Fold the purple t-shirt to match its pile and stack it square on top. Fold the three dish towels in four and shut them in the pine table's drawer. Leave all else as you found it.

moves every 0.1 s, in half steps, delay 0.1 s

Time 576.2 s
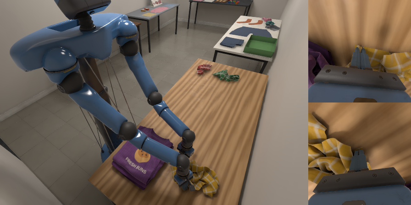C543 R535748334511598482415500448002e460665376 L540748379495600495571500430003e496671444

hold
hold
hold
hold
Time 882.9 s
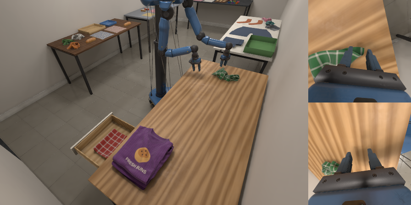C543 R606724607522597486419526553048e517681636 L692739654499600501595501532048e627668697

L489488490499500498500
hold
hold
hold
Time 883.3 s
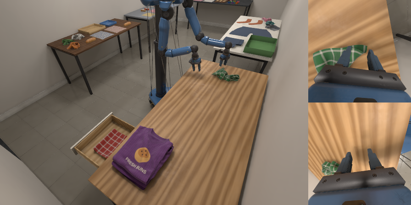C543 R606724607522597486419526553048e517681636 L690737652500600500595500532050e625669697

hold
hold
hold
L501500502
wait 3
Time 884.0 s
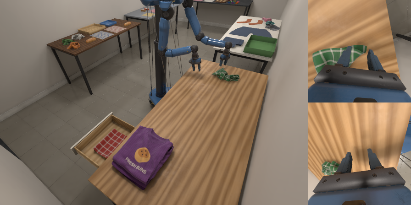C543 R606724607522597486419526553048e517681636 L690737652500600500595500532050e625669697

L498502501500496500500
L496506505500492500500
L493512512500488500500
L493516512500484500500
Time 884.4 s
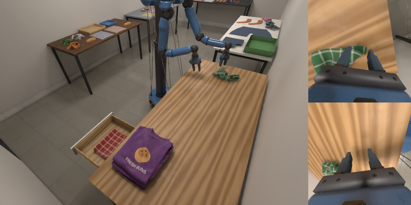C543 R606724607522597486419526553048e517681636 L689738653500600500593500538050e624670698

L494518509500484500500
L495518508500488500500
L498520504
L499522503
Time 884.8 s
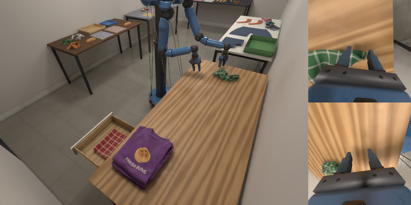C543 R606724607522597486419526553048e517681636 L688742655500600500589500546050e623671699

L498520501
L502516499
L505510492
L507506486
